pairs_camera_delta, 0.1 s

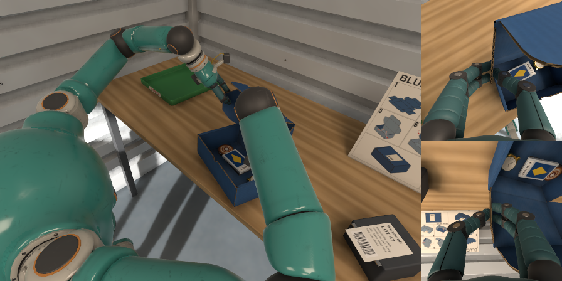R 170 25 645, 39 34 85, -74 -44 52, 0, tips 0 -8 145, 12 6 146, -12 6 146. L 52 -130 825, 56 57 60, 11 67 -74, 0, tips 0 7 145, 12 -7 147, -12 -7 146. Base. Camera 1424, 0 -76 -65

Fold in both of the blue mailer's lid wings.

R: position x=+0 y=-3 z=+9 rotation rx=+0.7 ry=+7.4 rz=+6.0 thumb thumb_x=+0 thumb_y=+19 thumb_z=-10 index index_x=+0 index_y=-13 index_z=-6 middle middle_x=+0 middle_y=-15 middle_z=-8 | L: position x=+10 y=+7 z=-4 rotation rx=-0.1 ry=-6.1 rz=-6.6 thumb thumb_x=+0 thumb_y=-19 thumb_z=-11 index index_x=+0 index_y=+16 index_z=-8 middle middle_x=+0 middle_y=+16 middle_z=-7 | base forward=+0 left=+0 turn_left=+0.0
